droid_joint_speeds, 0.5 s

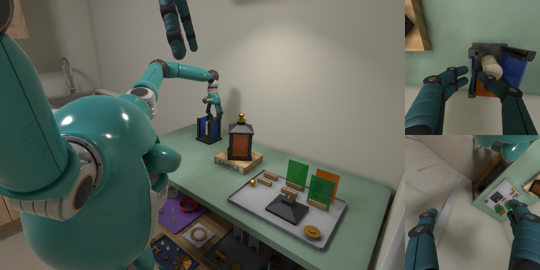R joints -6 146 82 88 -38 115 152, 237 -178 550, 25 0 -97, 0 100 0, 126, tips 0 -75 146, 12 74 147, -12 74 147. L joints 96 114 -106 76 -63 76 112, 314 674 142, 6 -7 -100, -72 69 -9, 16, tips 0 17 146, 12 -16 146, -12 -15 147. Torso joints 478. Base. Camera 278 -582 561, -2 92 -38, 100 2 0

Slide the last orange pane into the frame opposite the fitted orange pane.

[0.00, 0.00, 0.00, 0.00, 0.00, 0.00, 0.00, 0.00, 0.000, 0.000, 0.000, 0.000, 0.000, 0.000, 0.000, 0.000, 0.000, 0.09, -0.40, 0.26, -0.26, -0.08, 0.31, -0.21, 0.77, 0.000, 0.000, 0.000, 0.000, 0.000, 0.000, 0.000, -0.002, 0.000, 0.000, 0.000, 0.000, 0.000]
